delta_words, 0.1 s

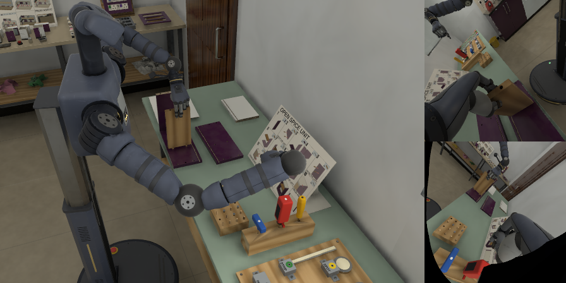R 192 897 935, 5 98 19, -33 -16 93, 0, tips 21 44 80, 18 47 124, 6 44 74, -10 40 66, -22 39 60. L -151 1008 1456, 2 100 -2, -29 2 96, 9, tips 15 -34 124, 23 -58 125, 6 -57 125, -10 -43 56, -22 -42 51. Base. Camera 2086, 0 63 78, 100 -1 0

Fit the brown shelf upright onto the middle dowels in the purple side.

R right 1 open 1t500500500i500500500m500500500r500500501l501500500 L left 1 down 5 near 1 tipaway 0 close 9t505454472i496526487m498523486r500500500l501501501 B500500500
